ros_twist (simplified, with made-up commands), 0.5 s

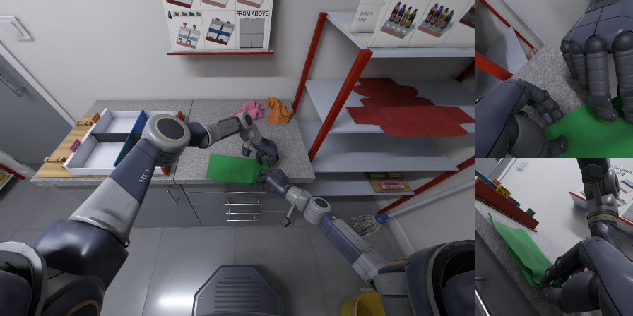R 474 -96 9, 50 46 -73, 54 49 68, 0, tips 15 38 125, 25 52 126, 5 55 126, -10 43 56, -22 42 51. L 559 -124 15, 0 0 -100, 9 100 0, 21, tips 15 -29 124, 24 -65 125, 7 -66 125, -10 -41 66, -21 -39 59. Base. Head 0 52. Camera 107 -1 633, 61 0 -79, 0 -100 0

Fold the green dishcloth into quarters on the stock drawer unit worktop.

right_twist: {linear: {x: 0.000, y: 0.000, z: 0.000}, angular: {x: 0.00, y: 0.00, z: 0.00}}
right_gripper: {position: 0.000}
right_thumb: {thumb_x: 0.000, thumb_y: 0.000, thumb_z: 0.000}
right_index: {index_x: 0.000, index_y: 0.000, index_z: 0.000}
right_middle: {middle_x: 0.000, middle_y: 0.000, middle_z: 0.000}
right_ring: {ring_x: 0.000, ring_y: 0.000, ring_z: 0.000}
right_little: {little_x: 0.000, little_y: 0.000, little_z: 0.000}
left_twist: {linear: {x: 0.002, y: 0.000, z: -0.002}, angular: {x: 0.00, y: 0.00, z: 0.00}}
left_gripper: {position: 0.000}
left_thumb: {thumb_x: 0.001, thumb_y: -0.020, thumb_z: -0.006}
left_index: {index_x: -0.001, index_y: 0.012, index_z: -0.003}
left_middle: {middle_x: -0.002, middle_y: 0.013, middle_z: -0.003}
left_ring: {ring_x: 0.000, ring_y: 0.001, ring_z: -0.010}
left_little: {little_x: 0.001, little_y: -0.003, little_z: -0.010}
cmd_vel: {linear: {x: 0.000, y: 0.000}, angular: {z: 0.000}}
head: {pan: 0.00, tilt: 0.00}
